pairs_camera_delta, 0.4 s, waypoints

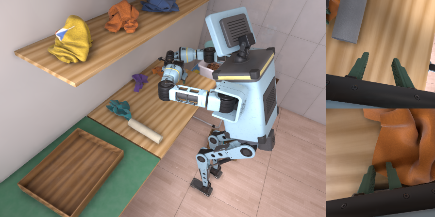R 11 -274 1915, -21 66 72, 43 -60 68, 24. L 134 -210 1714, 15 37 92, 85 42 -31, 50. Base. Camera 1149, 10 -71 -69

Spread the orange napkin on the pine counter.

R: position x=+3 y=-3 z=+6 rotation rx=-0.2 ry=+0.1 rz=-0.1 grip=-13 | L: position x=+0 y=+0 z=+0
